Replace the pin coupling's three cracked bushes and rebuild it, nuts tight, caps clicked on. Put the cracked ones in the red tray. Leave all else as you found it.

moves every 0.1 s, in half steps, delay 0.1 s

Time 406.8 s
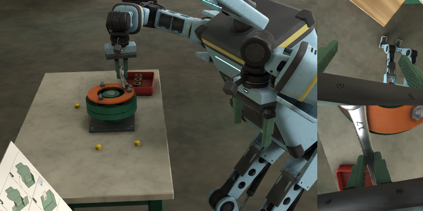C526 R460674663500600500402500481017e486634734 L551645503500600500458500591110e617625484

R508498486500502500500
R516500492498510499500
R520496497498518499500
R516498499498514499500
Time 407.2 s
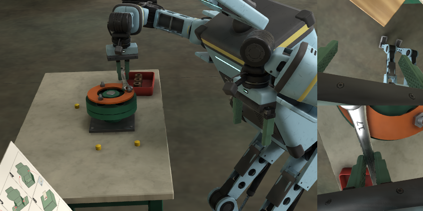C526 R462675661500600500401500484017e485633733 L551645503500600500458500591110e617626484

hold
hold
hold
R505500494e500494497
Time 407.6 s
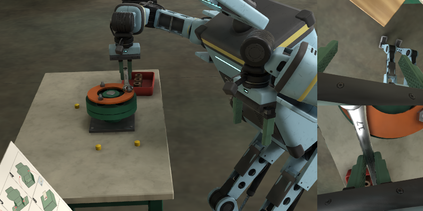C526 R464674660500600499400500490017e485633733 L551645503500600500458500591110e617626484

R509502487500502500500e494492491
R508502486e493494490
R506500492500502500500
R518500498500514500500
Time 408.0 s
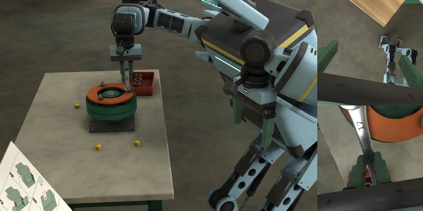C526 R465675658500600499400500492017e484632732 L551645503500600500458500591110e617626484

R533500502500530500500
R539498501500536500500
R538498498501536498500
R539498494500536497500
